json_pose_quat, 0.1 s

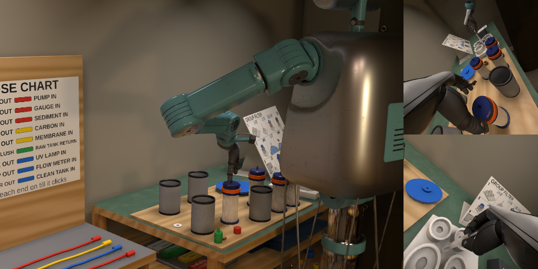R 512 -346 173, 0 0 -100, 99 15 0, 7, tips 15 35 124, 23 58 125, 6 57 124. L 365 139 174, 0 0 -100, -71 70 0, 77, tips 15 -1 124, 24 -92 125, 6 -93 125. Base. Camera -933 1183 658, 80 -56 -21, -57 -82 3
{"right": {"position": [0.512, -0.346, 0.173], "rotation": [0.001, -0.651, -0.759, 0.002], "gripper": 0.007, "thumb": [0.015, 0.035, 0.124], "index": [0.023, 0.058, 0.125], "middle": [0.006, 0.057, 0.124]}, "left": {"position": [0.365, 0.139, 0.174], "rotation": [0.000, 0.386, -0.922, -0.002], "gripper": 0.077, "thumb": [0.015, -0.001, 0.124], "index": [0.024, -0.092, 0.125], "middle": [0.006, -0.093, 0.125]}, "base": [0.000, 0.000, 0.000]}

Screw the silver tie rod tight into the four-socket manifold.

{"right": {"position": [0.514, -0.346, 0.174], "rotation": [0.001, -0.808, -0.590, 0.002], "gripper": 0.000, "thumb": [0.017, 0.052, 0.118], "index": [0.022, 0.050, 0.122], "middle": [0.005, 0.051, 0.121]}, "left": {"index": [0.024, -0.093, 0.125]}}
